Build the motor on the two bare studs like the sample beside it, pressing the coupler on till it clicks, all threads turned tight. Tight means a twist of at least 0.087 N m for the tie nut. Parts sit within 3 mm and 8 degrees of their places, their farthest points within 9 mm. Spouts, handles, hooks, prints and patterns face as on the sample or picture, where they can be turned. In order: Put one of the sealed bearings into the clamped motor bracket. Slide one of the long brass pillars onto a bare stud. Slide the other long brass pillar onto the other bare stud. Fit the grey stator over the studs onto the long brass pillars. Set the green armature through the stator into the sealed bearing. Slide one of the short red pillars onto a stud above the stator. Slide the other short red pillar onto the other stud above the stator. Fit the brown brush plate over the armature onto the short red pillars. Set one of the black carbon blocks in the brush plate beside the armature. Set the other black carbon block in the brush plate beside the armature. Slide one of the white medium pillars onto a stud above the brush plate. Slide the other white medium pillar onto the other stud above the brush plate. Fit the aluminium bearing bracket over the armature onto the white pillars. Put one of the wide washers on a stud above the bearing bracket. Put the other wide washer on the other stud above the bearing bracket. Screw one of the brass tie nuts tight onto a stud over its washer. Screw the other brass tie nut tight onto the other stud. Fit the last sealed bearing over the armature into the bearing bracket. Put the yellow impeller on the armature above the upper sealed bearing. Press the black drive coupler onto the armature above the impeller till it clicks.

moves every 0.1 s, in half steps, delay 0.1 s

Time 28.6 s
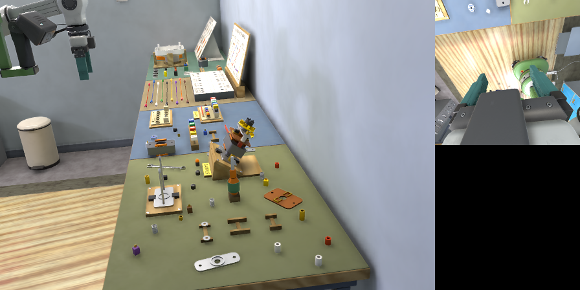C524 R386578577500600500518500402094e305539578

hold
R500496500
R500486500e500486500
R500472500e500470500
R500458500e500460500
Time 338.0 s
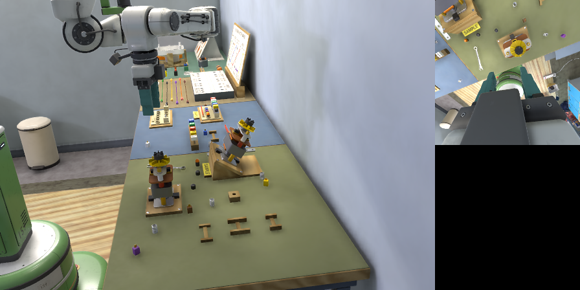C524 R450590509500600500488500401059e486542582

hold
hold
hold
hold
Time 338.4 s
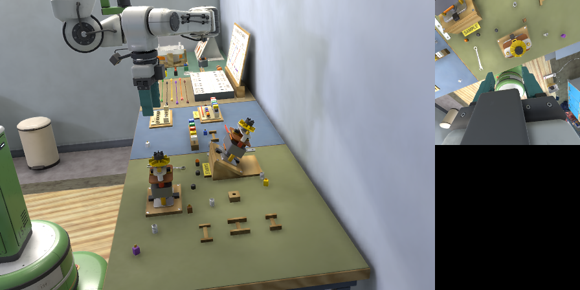C524 R450590509500600500488500401060e486542582

hold
hold
hold
hold
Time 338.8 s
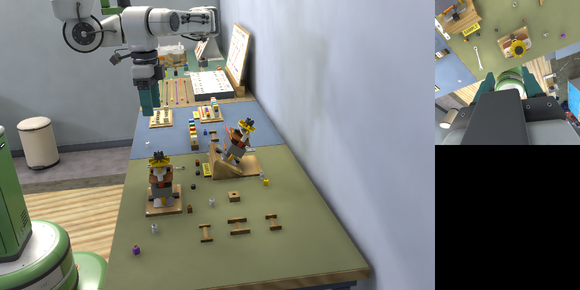C524 R450590509500600500488500401060e486542582

done
